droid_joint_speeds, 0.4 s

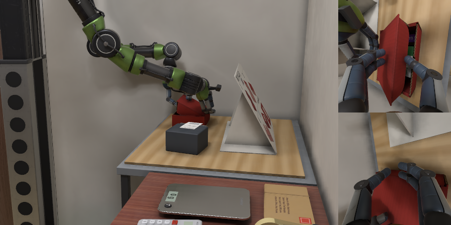R joints -6 24 46 88 -57 60, 673 -3 86, 39 49 -78, -17 -79 -59, 15, tips 0 -17 146, 12 16 146, -12 15 147. L joints -11 8 85 19 -98 -15, 553 32 108, 45 -53 -72, -78 17 -61, 41, tips 0 30 145, 12 -28 146, -12 -28 146. Torso joints 818. Base. Camera 510 -1699 468, -1 97 -23, 100 1 0

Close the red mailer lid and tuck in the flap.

[0.00, 0.00, 0.00, 0.00, 0.00, 0.00, 0.85, 0.000, 0.000, 0.000, 0.000, 0.000, 0.000, 0.000, 0.003, 0.001, -0.05, 0.00, -0.05, -0.05, -0.02, 0.09, 0.68, 0.000, 0.000, 0.000, 0.000, 0.000, 0.000, 0.000, 0.000, 0.000, 0.000, 0.000, 0.000, 0.000]
